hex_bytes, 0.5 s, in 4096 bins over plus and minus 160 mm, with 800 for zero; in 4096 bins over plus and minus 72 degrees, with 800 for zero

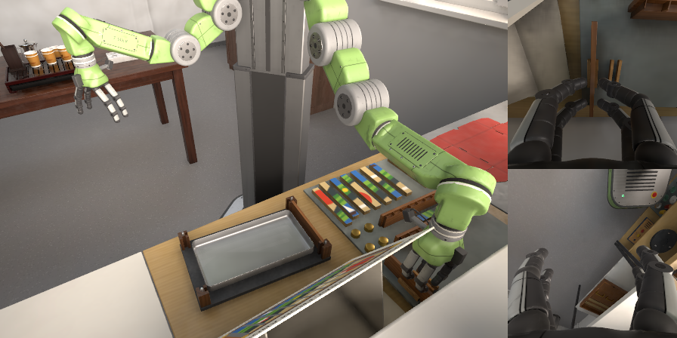R -486 486 936, 0 100 0, 91 0 -41, 126, tips 18 -74 147, 18 74 147, -18 74 147, -18 -74 147. L 347 646 434, 0 100 0, 89 0 45, 16, tips 18 16 147, 18 -16 147, -18 -16 147, -18 15 146. Base. Camera 721, -2 61 79, 100 3 0

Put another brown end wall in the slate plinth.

8008008008008008000008008008008008008008008008008008008008027FA91180080480EDF7800800800800800800800800800800800800800800800
